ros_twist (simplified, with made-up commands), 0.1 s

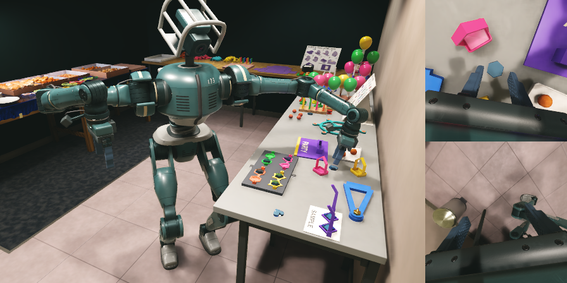R 356 -386 920, 0 0 -100, -97 -25 0, 100. L 397 533 758, -13 -17 -98, -78 62 0, 45. Base. Camera 1225 -365 1349, -84 33 -42, 36 93 1

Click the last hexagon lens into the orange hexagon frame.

right_twist: {linear: {x: 0.000, y: 0.000, z: 0.000}, angular: {x: 0.00, y: 0.00, z: 0.00}}
right_gripper: {position: 0.100}
left_twist: {linear: {x: 0.001, y: 0.000, z: -0.080}, angular: {x: 0.00, y: 0.00, z: 0.00}}
left_gripper: {position: 0.045}
cmd_vel: {linear: {x: 0.000, y: 0.000}, angular: {z: 0.00}}
